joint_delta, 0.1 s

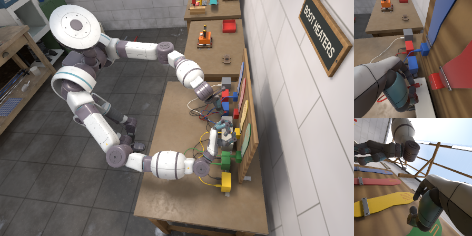R joints 80 41 -41 54 5 58 13, 987 -356 316, 91 39 16, -37 57 73, 10, tips 24 36 133, 26 80 136, 9 54 92. L joints 113 1 -90 57 62 -92 165, 937 -127 163, 47 -33 -82, 9 -90 42, 0, tips 25 -42 133, 28 -68 136, 9 -56 78. Torso joints 444. Base. Camera 874 -929 1127, -18 60 -78, 98 14 -11

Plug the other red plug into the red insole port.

R499501500502500500500499t500500500i500499500m500500500 L489486496457484528483501t502488494i502512493m500500500
